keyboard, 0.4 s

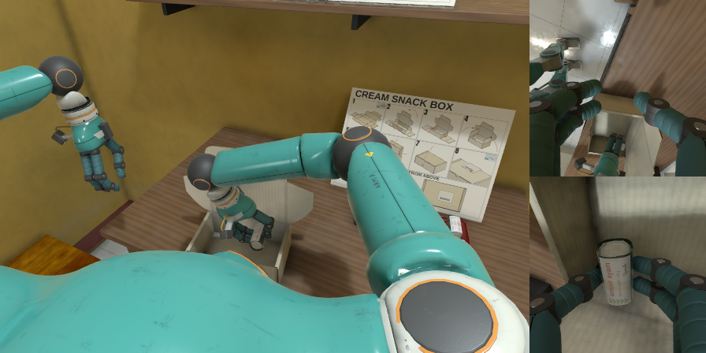R -39 603 582, 39 91 15, -91 35 23, 27, tips 0 -23 145, 12 21 147, -12 21 146. L -349 445 611, 14 99 -3, 11 1 99, 32, tips 0 25 145, 12 -24 146, -12 -24 146. Base. Camera 676, -2 59 80, 100 4 0

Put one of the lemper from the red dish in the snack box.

R> d8 f33 w7 x14
